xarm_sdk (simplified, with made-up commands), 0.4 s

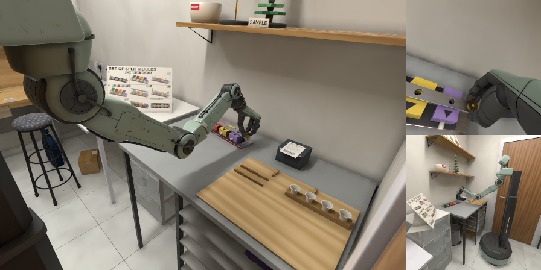R 829 -102 75, 0 0 -100, 83 -55 0, 18, tips 9 37 147, 32 69 149, 8 79 152, -13 51 67. Base. Camera -121 -475 594, 73 49 -48, 57 -82 3
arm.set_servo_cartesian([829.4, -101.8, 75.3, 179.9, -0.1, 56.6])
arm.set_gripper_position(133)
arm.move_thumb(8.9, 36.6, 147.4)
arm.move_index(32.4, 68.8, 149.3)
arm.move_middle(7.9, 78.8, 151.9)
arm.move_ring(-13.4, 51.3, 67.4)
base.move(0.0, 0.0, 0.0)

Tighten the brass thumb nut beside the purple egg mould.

arm.set_servo_cartesian([829.5, -102.3, 75.0, 179.8, -0.1, 56.2])
arm.set_gripper_position(204)
arm.move_thumb(12.5, 30.2, 147.4)
arm.move_index(33.0, 76.9, 149.3)
arm.move_middle(8.2, 83.8, 151.3)
arm.move_ring(-13.4, 50.8, 69.3)
